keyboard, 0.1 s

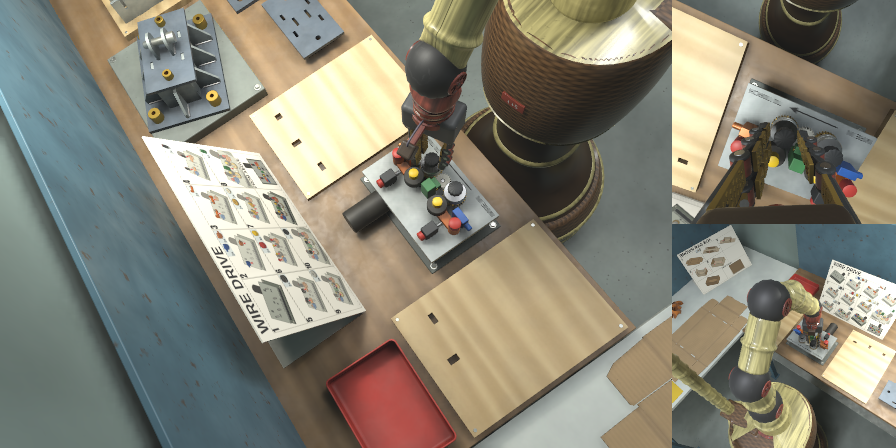R 39 902 423, 0 100 0, 86 0 -51, 35. Camera 1007, -15 94 31, 99 15 0

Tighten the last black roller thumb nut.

> r1 q6
